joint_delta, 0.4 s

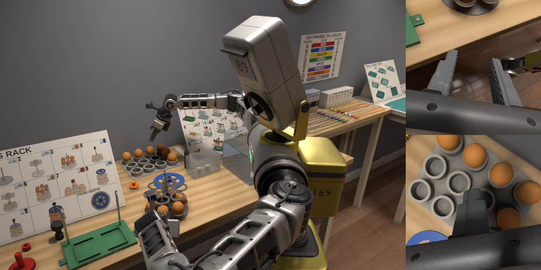R joints 85 78 -87 81 -96 60 12, 519 -521 1010, 47 -5 -88, -12 -99 0, 0. L joints 93 57 -111 123 -70 33 -39, 358 65 988, 2 -72 -69, -100 -3 0, 40. Torso joints 457. Base. Camera 197 770 1617, 6 -91 -41, -100 -7 0

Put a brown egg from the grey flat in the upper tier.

R463445505342566461367540 L500501500501500500500500
